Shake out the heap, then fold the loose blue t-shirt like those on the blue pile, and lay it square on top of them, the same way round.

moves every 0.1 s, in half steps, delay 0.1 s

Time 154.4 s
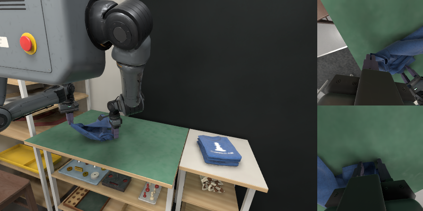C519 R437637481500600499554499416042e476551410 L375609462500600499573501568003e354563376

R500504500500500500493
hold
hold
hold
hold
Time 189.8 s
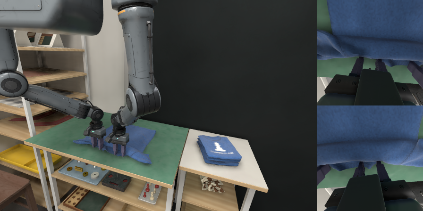C519 R456637434500600500598500479037e492533368 L421637447500600500593500462036e363534396

R500504500500500500490 L498504499500500500490
hold
L500502500500500500503
L500504500
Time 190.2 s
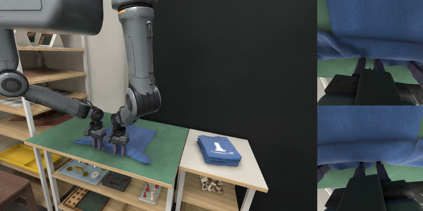C519 R456638434500600500598500479028e492533368 L421637447500600500593500462027e363534396

R498502499500500500503
hold
R500504500499498502496 L498504499500500500490
L498504499500500500490
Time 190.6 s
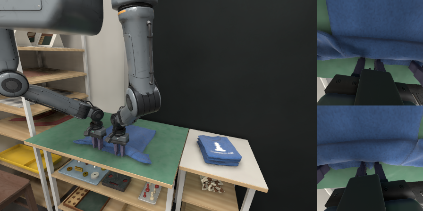C519 R456638434500600500598500478027e492533368 L421638447500600500593500462030e363534396

R501504498500500500500 L498504499500500500490
R501502498
R501504498
L498504499498500499505
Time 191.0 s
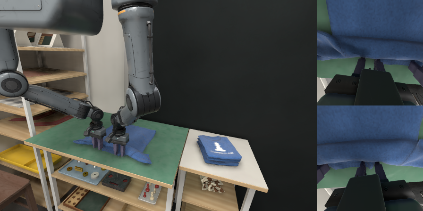C519 R456638434500600500598500479023e492533368 L421638447500600501593500462021e363534396

L498504499498500499504
L498504499
L498504499499500502500
R499504497500500500504
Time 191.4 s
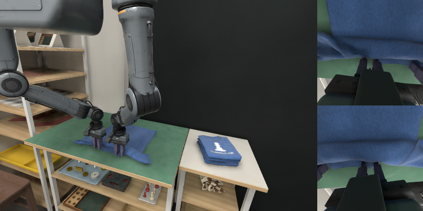C519 R456638434500600500598500479023e492533368 L421638447501600500593499462020e363534396

L496504498500500500497
hold
R499504497499500502492 L498504499500500500490
R499506497499500502490
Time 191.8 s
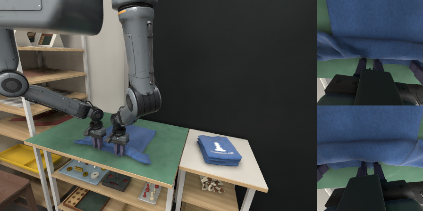C519 R456638434500600500598500479024e492533368 L421638447501600500593500462023e363534396

R501506498500500500490 L499504497499500502504
hold
R499504497499500502503
hold
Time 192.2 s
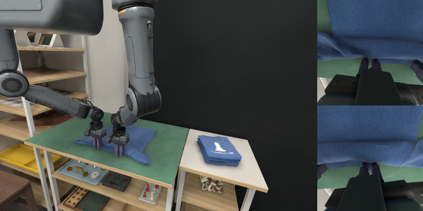C519 R456638434500600501598500479015e492533368 L421638447500600500593500462014e363534396

R499506497498500499496 L498504499498500499491
R501506498498500499491 L498504499498500499491
R501506498500500500491 L498504499500500500491
R499504497500500500491 L499506497
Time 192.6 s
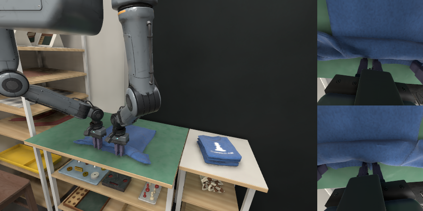C519 R456638434500600500598500479018e492533368 L421638447500600500593500462011e364534396

R500504496 L499504497500500500503
R500504496499500502504
hold
R502506496 L499506497
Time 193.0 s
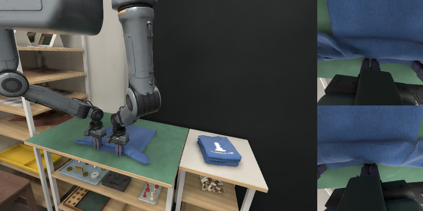C519 R456638434500600500598500479008e492533368 L421638447501600500593500463009e363534396

hold
hold
R502506496498500499494 L497504496499500502494
R502506496498500499494 L497504496499500502494
R502506496498500499494 L498506499500500500494
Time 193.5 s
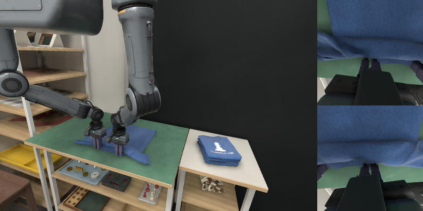C519 R456638434500600500598501479012e492533368 L421638447500600500593500462012e363534396

R502504496
R500504496500500500503
hold
R502506496499500502495
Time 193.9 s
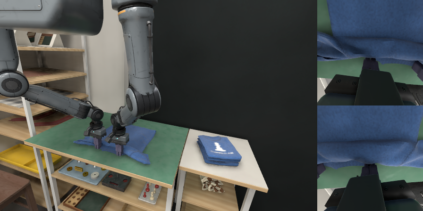C519 R456638434500600501598500479006e492533368 L421638447500600501593500463004e363534396

hold
hold
hold
hold
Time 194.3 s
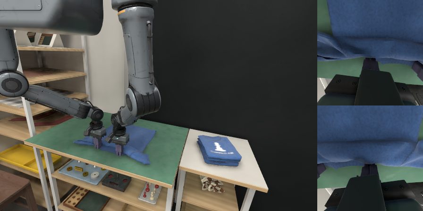C519 R456638434499600500598501479004e492533368 L421638447500600501593500463004e363534396

L497504496
hold
L499506497
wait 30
R500504496
hold
R502506496
L497504496
hold
L499506497
R500504496
hold
hold
hold
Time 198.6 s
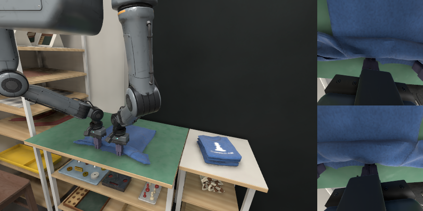C519 R456638434499600500598501479004e492533368 L421638447500600501593500463004e363534396

hold
hold
R502506496
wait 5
R501496494498500499500 L496498494497500501500
R499488488499498497500 L495490491
R497488483 L494488486
R496490480 L492490480
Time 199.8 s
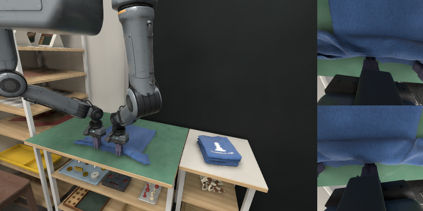C519 R455636432500600500598500480004e492533366 L420636446500600500593500463003e363534395

R494494475498500499500 L490494475
R492498470 L490498471
R491500467 L489500468
R492500465 L489500468
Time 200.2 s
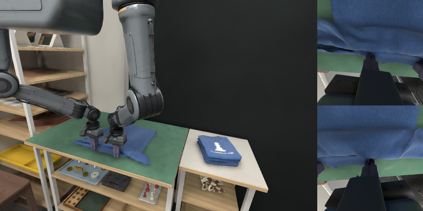C519 R454635427500600499598500480004e494533362 L418635440500600500593500463003e359533391

R493502468 L491502469
R492504470 L488504470
R492506470 L489506472
R493508472 L489508472
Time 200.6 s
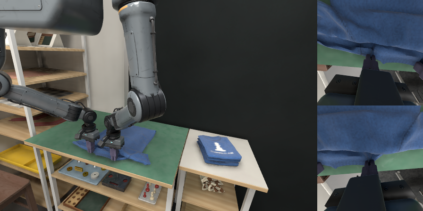C519 R452635420500600499598500480004e495533357 L416635433500600500593500463003e355533387

R495508478 L492508476
R496506485 L494506486
R499504493
hold
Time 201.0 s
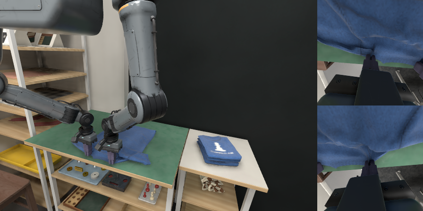C519 R451637415500600500598500480004e496532355 L414637429500600500593500462003e353532384

hold
R501500498
R500500496 L497500496
R499500488 L496500489
R496498480 L493498483
